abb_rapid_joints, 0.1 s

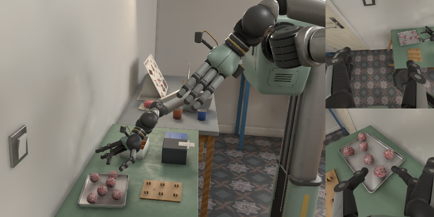R joints 25 28 -52 81 -23 -15 126, 610 -20 65, 53 60 -60, 75 -66 0, 55, tips 0 -37 145, 23 103 129, 0 35 147, -23 103 129. L joints 68 121 -41 143 -64 14 -157, 379 437 496, 60 -5 -80, -22 -97 -11, 126, tips 0 76 145, 23 -74 147, 0 -74 147, -23 -74 147. Torso joints 931. Base. Camera 492 1367 754, -4 -95 -31, -100 3 5
T_ROB_R: MoveAbsJ [25.3,27.8,-51.9,80.8,-22.6,-15.0,126.1], vmax, fine, tool0;
T_ROB_R: g_MoveTo 54.8;
T_ROB_R: Set_thumb [0.0,-37.1,144.8];
T_ROB_R: Set_index [23.0,102.8,129.1];
T_ROB_R: Set_middle [0.0,35.4,146.5];
T_ROB_R: Set_ring [-23.0,103.3,128.6];
T_ROB_L: MoveAbsJ [68.2,121.4,-40.6,142.6,-63.9,14.0,-157.1], vmax, fine, tool0;
T_ROB_L: g_MoveTo 126.1;
T_ROB_L: Set_thumb [0.0,75.8,144.9];
T_ROB_L: Set_index [23.0,-74.1,146.5];
T_ROB_L: Set_middle [0.0,-74.1,146.5];
T_ROB_L: Set_ring [-23.0,-74.1,146.5];
Set_torso [930.8];
Set_base [0.0,0.0,0.0];

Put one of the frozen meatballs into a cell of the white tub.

T_ROB_R: MoveAbsJ [26.1,26.4,-53.8,77.3,-20.8,-13.2,125.4], vmax, fine, tool0;
T_ROB_R: g_MoveTo 55.8;
T_ROB_R: Set_thumb [0.0,-38.2,144.8];
T_ROB_R: Set_index [23.0,102.7,129.1];
T_ROB_R: Set_middle [0.0,35.1,146.4];
T_ROB_R: Set_ring [-23.0,103.1,128.8];
T_ROB_L: MoveAbsJ [68.1,121.4,-40.4,142.6,-64.0,14.1,-157.0], vmax, fine, tool0;
Set_base [0.0,0.1,0.0];
